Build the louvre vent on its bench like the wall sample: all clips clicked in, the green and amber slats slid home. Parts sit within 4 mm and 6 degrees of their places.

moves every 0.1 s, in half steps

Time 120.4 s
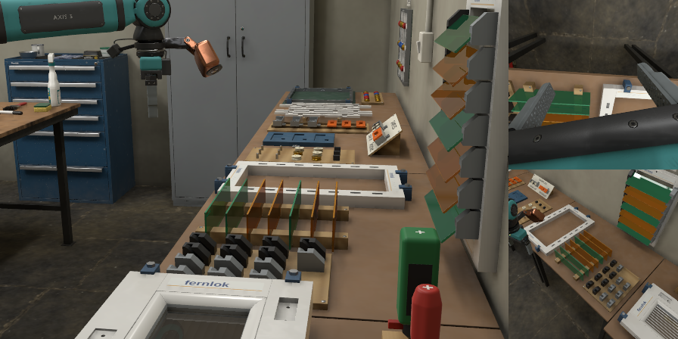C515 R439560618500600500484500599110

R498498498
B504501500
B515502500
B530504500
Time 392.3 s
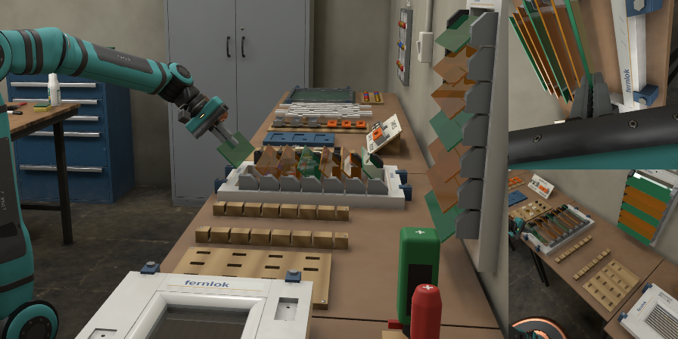C515 R485590660569571485430571510004

R512508498
R508504499
R506502501
R504500501
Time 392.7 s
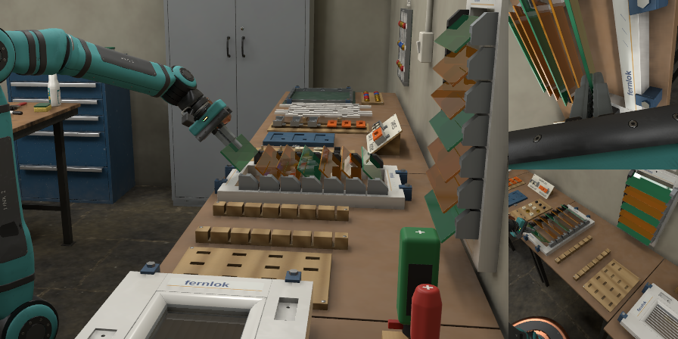C515 R487592660569571485430571510004

R504502499
R506504497502500500500
R507508495504498499500
R511510492506496499500
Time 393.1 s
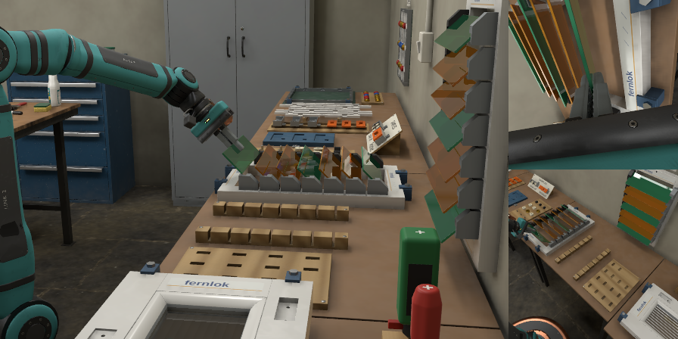C515 R488593660569571486430571510004

R511510492506494497500
R507506493
hold
R499498496500500500500
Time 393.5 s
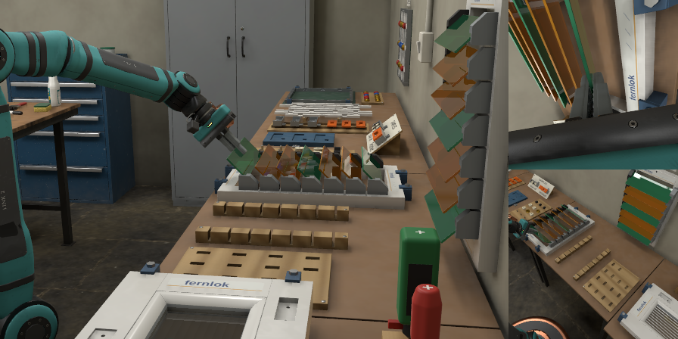C515 R490595660570570490430571510004

hold
hold
R506504497
R512510496
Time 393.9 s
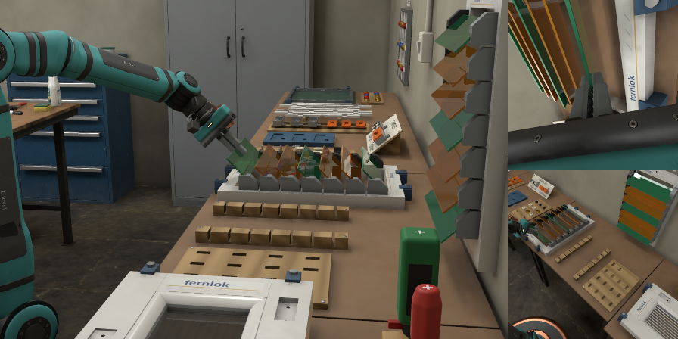C515 R490595659570571490430571510004

R520518495
R521520495
R519518495
R514512496500500500516
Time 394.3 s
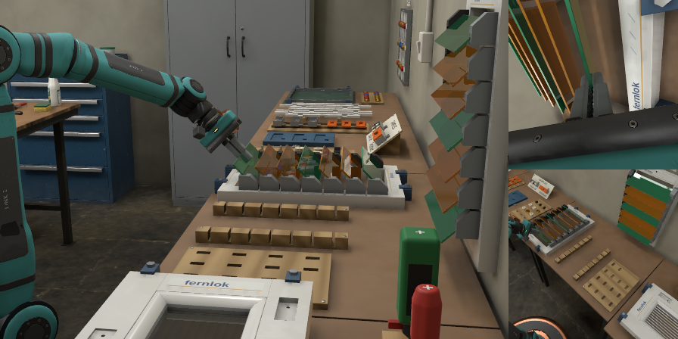C515 R494599659570571489430571510004

hold
R500498498
R496494499
R494492499
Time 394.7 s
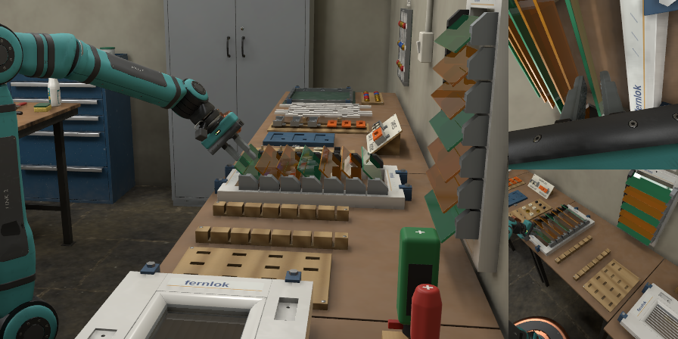C515 R495600659570571489430571510020

R490488499
R482482501
R468466503
R454448505500500500510
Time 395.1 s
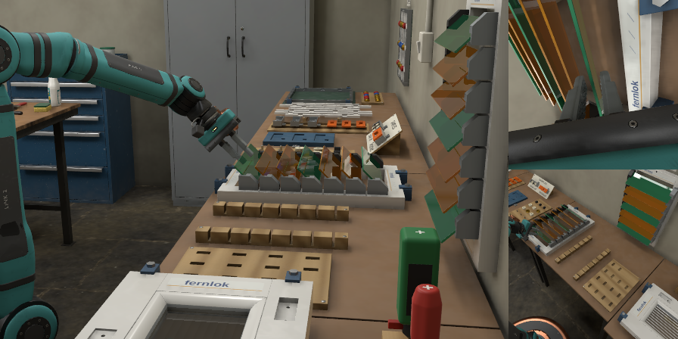C515 R492597659570571489430571510020

R446420506
R446400506500500500511
R454388505
R462394503502500500505
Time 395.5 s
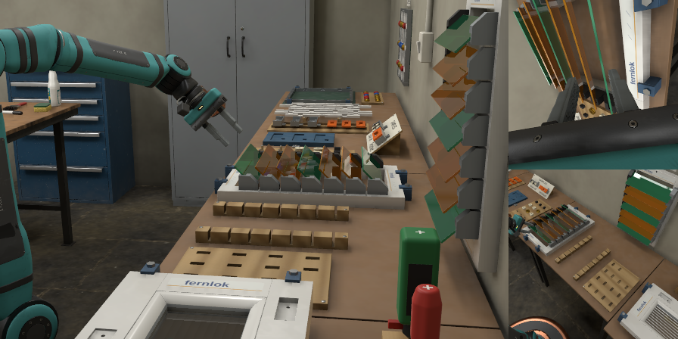C515 R483582661570571489430571510040

R474416502
R482438501
R492468499
R496484499
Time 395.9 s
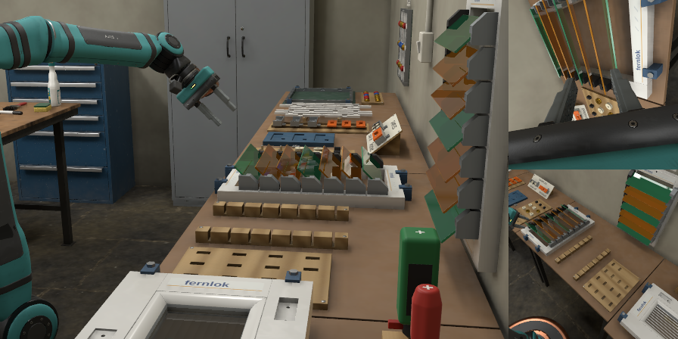C515 R480570661570571490430571510045

hold
hold
hold
hold
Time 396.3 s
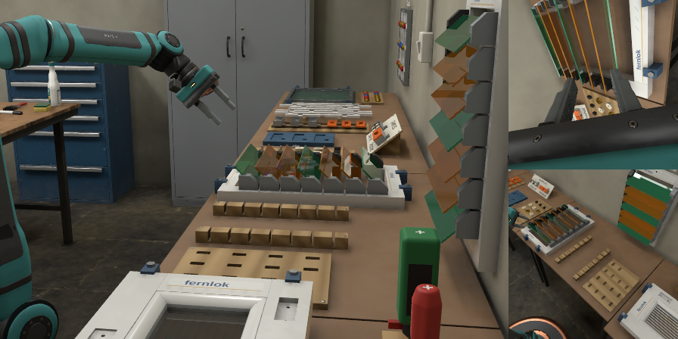C515 R480569661570571490430571510045

hold
hold
hold
hold
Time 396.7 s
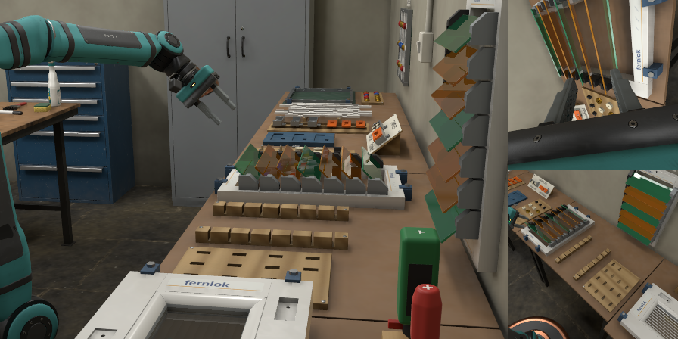C515 R480570661570571490430571511045

done
